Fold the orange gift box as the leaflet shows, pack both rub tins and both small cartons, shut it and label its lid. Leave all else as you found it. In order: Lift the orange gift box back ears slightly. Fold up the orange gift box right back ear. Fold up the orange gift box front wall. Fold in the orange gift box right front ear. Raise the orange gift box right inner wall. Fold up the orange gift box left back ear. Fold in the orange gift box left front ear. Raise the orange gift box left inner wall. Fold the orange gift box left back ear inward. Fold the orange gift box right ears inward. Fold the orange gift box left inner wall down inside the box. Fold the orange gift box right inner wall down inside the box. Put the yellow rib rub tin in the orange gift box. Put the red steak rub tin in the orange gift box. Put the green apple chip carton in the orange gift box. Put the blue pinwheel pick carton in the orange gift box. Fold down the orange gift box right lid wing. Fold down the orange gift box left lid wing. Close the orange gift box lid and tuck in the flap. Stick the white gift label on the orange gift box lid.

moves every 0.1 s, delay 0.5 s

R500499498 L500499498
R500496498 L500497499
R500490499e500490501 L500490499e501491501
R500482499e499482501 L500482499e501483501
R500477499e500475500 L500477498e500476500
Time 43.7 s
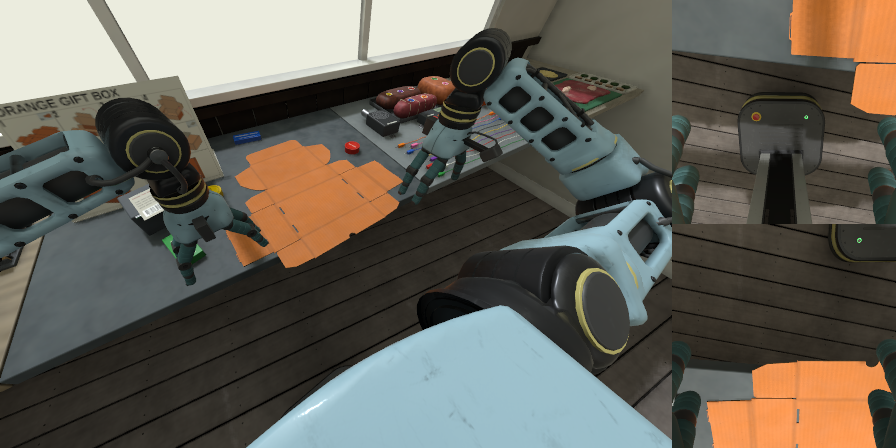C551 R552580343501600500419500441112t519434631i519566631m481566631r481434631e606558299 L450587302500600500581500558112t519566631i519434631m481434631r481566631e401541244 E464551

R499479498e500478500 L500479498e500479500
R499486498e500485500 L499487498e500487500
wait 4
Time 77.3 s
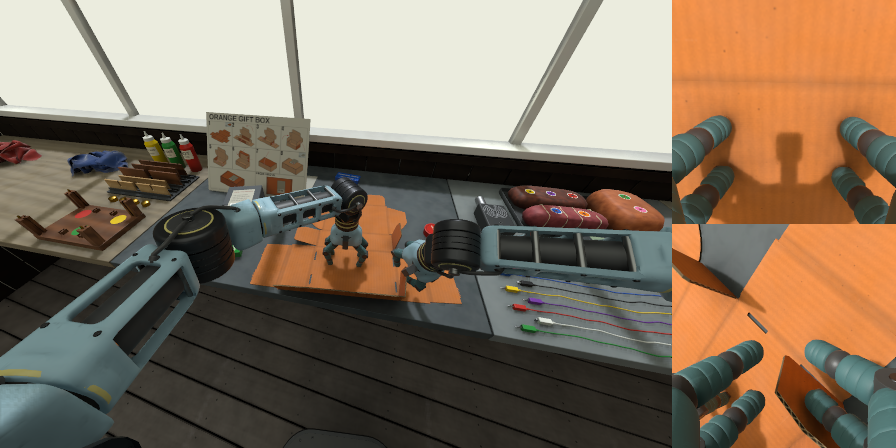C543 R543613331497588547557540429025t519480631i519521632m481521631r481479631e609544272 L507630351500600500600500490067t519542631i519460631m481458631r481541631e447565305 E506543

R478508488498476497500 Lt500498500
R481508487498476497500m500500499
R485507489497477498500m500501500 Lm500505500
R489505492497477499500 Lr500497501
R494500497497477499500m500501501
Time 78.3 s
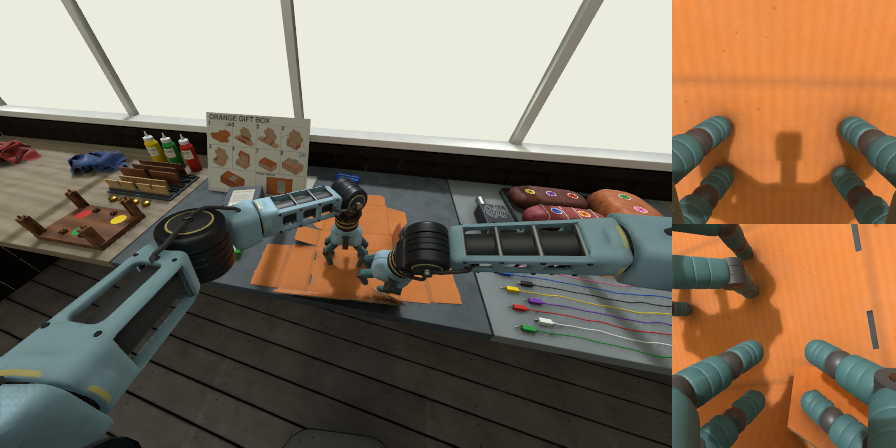C543 R525617325479591535592531476025t519480631i519521632m481519630r481479631e603543278 L508630351500600500600500490066t519542631i519459631m481458631r481541631e447565305 E506543

R538473502495497505500 Lm500506501
R549487511491499505500
R558502521487500506500e515511483 Lr500497501
R563511526485500506500
R563518525486500506500 Lt501500500
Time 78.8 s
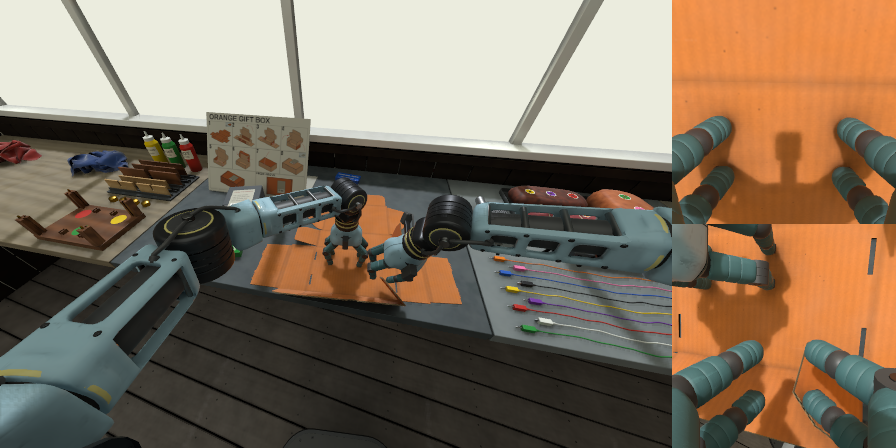C543 R531607326469592525595532497025t519480631i519521632m481521631r481479631e609542271 L508630351500600500600500490065t518540631i519460631m481458631r481541631e447565305 E506543

R562523520490499505500
R560531514494499505500 Li500497501
R558538508497500505500
R552539504499500504500 Lm500507501
R543534502500500503500
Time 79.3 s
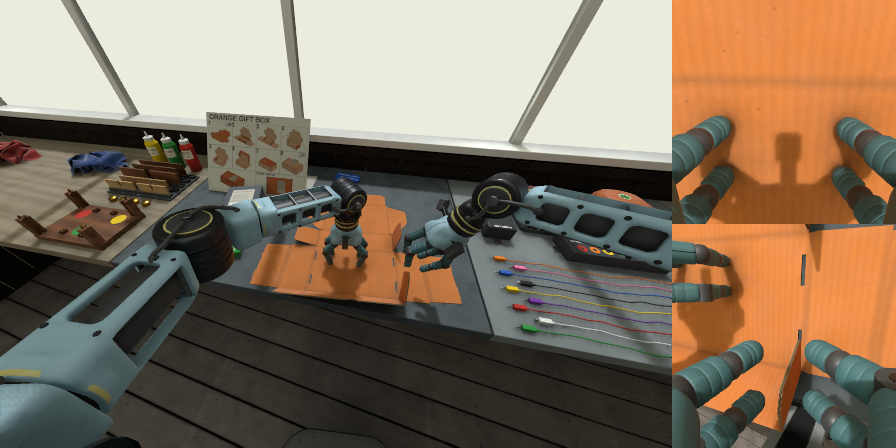C543 R551605331462592511592539493025t519480631i519521632m481521631r481479631e615545265 L507630351500600500600500490065t518540631i519460631m481458631r481541631e447565305 E506543

R529524501501500502500
R515514501 Lt500501500
Li500497500
Lm500507500
Li500496500
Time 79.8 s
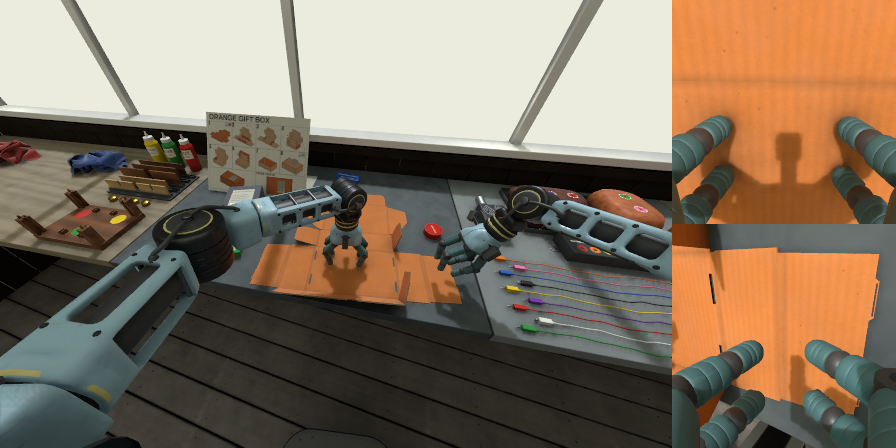C543 R575618336455589504589546491025t519480631i519521632m481521631r481479631e618553262 L507630351500600500600500490065t519540631i519459631m481458631r481541631e447565305 E506543

Lt500501500m500507500
R500501501
R501507501
R501514501e498501504
R500516501499500500500 Lm500508500
R498513501
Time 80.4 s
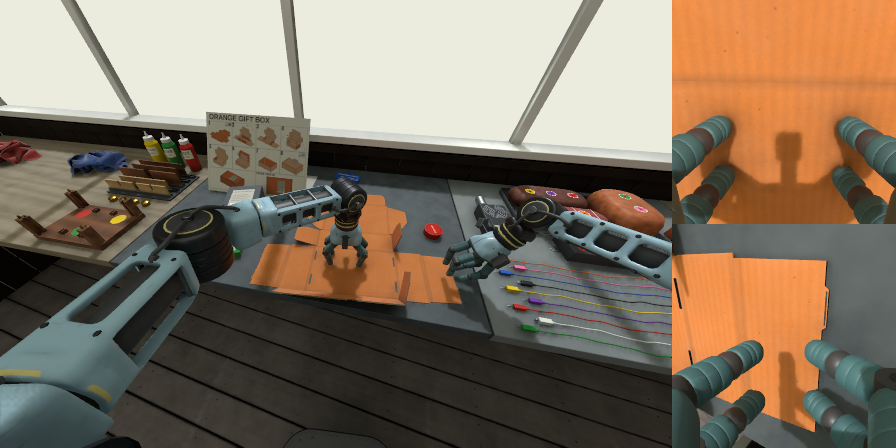C543 R581623336453588505588547491025t519480631i519521632m481521631r481479631e619555261 L507630351500600500600500490065t519541631i519460631m481459631r481541631e447565305 E506543

R495509501 Li500495501
R492506501 Lr500497501
R488504501500500501500
R485503502500500502500 Lm500507501
R485502502500500504500 Lt500502500r500498501
